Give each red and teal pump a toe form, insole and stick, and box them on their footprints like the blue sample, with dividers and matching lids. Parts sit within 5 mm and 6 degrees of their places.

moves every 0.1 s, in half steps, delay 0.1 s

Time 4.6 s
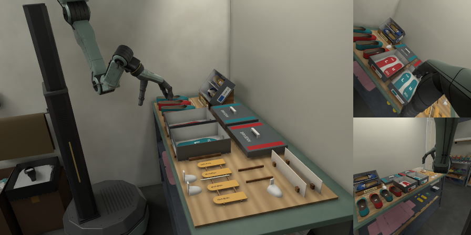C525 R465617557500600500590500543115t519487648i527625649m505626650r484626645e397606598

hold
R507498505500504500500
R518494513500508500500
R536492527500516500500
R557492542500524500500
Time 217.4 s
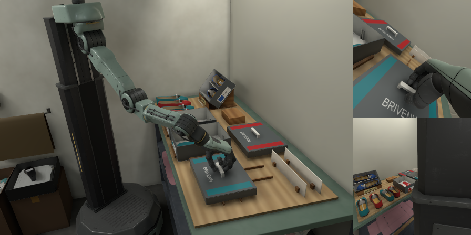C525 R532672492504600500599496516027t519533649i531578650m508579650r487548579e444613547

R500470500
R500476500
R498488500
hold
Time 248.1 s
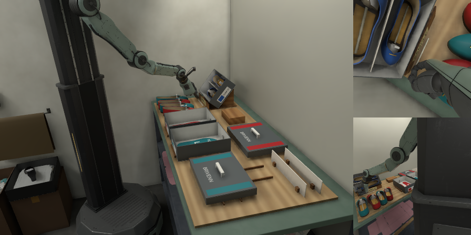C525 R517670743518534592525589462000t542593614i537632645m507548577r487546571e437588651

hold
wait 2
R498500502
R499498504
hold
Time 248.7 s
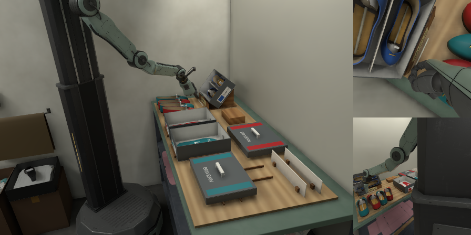C525 R517670743518534592525589462000t542593614i537632645m507548577r487546571e437588651

hold
hold
R500508498
R499514496500500498500
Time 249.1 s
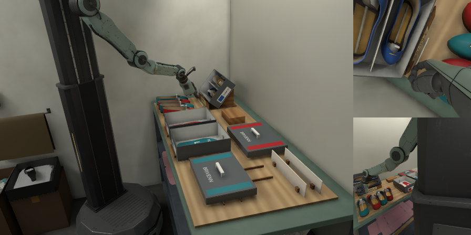C525 R517670743518534592525589462000t542593614i537632645m507548577r487546571e437588651

R500512490
R501506482
R504502473
R504500473i500503499
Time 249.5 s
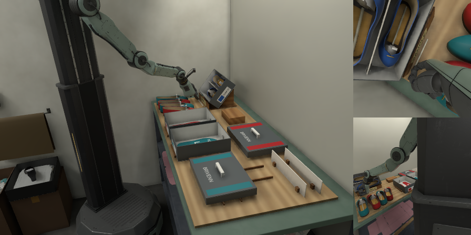C525 R518672740518534592525589462000t542593614i537630646m507548577r487546571e436589649

R504500473
R506500475i499503498
R504502475i499503498
R504502475
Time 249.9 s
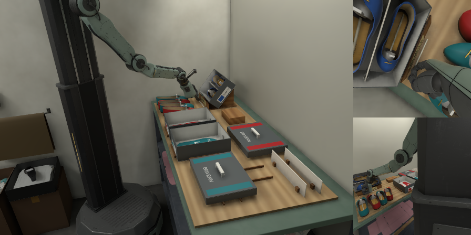C525 R519672734518534592525589462000t542593614i537630645m507548577r487546571e434592645

R504500473i500503499
R504500471
R506500473
R506502475
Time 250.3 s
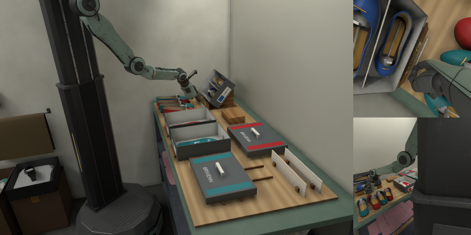C525 R520672728518534592526589462000t542593614i536631645m507548577r487546571e433595641

R505502477i501503499
R503500479
R502500490
R500502500i500504499
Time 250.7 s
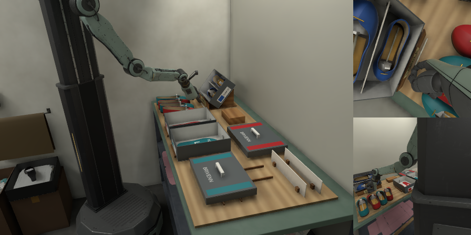C525 R521672724518534592526589462000t542593614i537631645m507548577r487546571e432596638

hold
Ri500504499
hold
Ri500505498
hold
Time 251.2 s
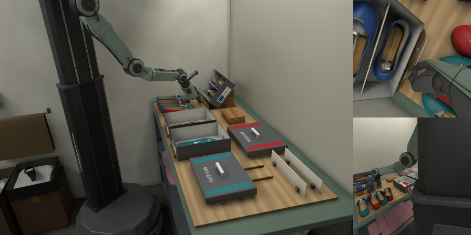C525 R521672725518535592526589461000t542593614i537631646m507548577r487546571e432596639

R500502500
R501502496
R504502485
R504502475
R506502471
R506502471i500506497
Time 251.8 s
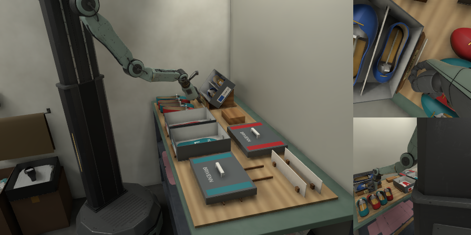C525 R521672722518534592526589462000t542593614i537631646m507548577r487546571e431597637

R506502471
R506502471
R506502471
R506502471
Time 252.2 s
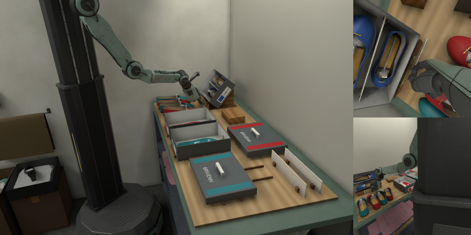C525 R523672715518534592526589462000t542593614i537631645m507548577r487546571e430599633

R506502471
R506502471
R506502471
R505502477
